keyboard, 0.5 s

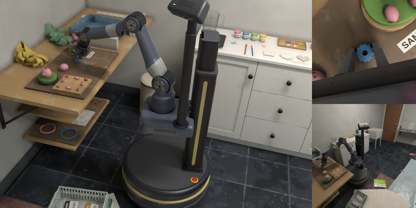R -437 1066 1977, -36 88 30, 64 0 77, 39. Base. Camera 1095, 3 57 82, 100 -5 0

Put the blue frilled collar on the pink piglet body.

> a6 r39 s11 q2 x4
